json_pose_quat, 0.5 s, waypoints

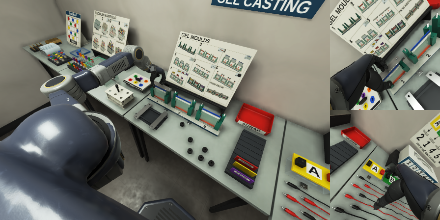R 452 -359 203, 0 0 -100, 100 0 0, 96, tips 15 -12 123, 21 106 124, 4 106 125, -13 107 122, -28 104 102. L 562 453 141, -1 2 -100, -97 24 2, 38, tips 15 -20 125, 24 -73 125, 6 -73 126, -10 -40 66, -21 -39 59. Base. Head 37 49. Camera 95 47 617, 52 40 -75, 60 -80 0
{"right": {"position": [0.452, -0.359, 0.203], "rotation": [0.000, 0.707, 0.707, -0.002], "gripper": 0.096, "thumb": [0.015, -0.012, 0.123], "index": [0.021, 0.106, 0.124], "middle": [0.004, 0.106, 0.125], "ring": [-0.013, 0.107, 0.122], "little": [-0.028, 0.104, 0.102]}, "left": {"position": [0.562, 0.453, 0.141], "rotation": [0.001, -0.616, 0.788, 0.011], "gripper": 0.038, "thumb": [0.015, -0.020, 0.125], "index": [0.024, -0.073, 0.125], "middle": [0.006, -0.073, 0.126], "ring": [-0.010, -0.040, 0.066], "little": [-0.021, -0.039, 0.059]}, "base": [0.000, 0.000, 0.000], "head": [0.647, 0.850]}

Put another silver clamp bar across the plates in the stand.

{"left": {"position": [0.502, 0.460, 0.111], "rotation": [0.001, -0.348, 0.937, 0.005], "gripper": 0.037, "thumb": [0.015, -0.021, 0.125], "middle": [0.006, -0.073, 0.125]}}
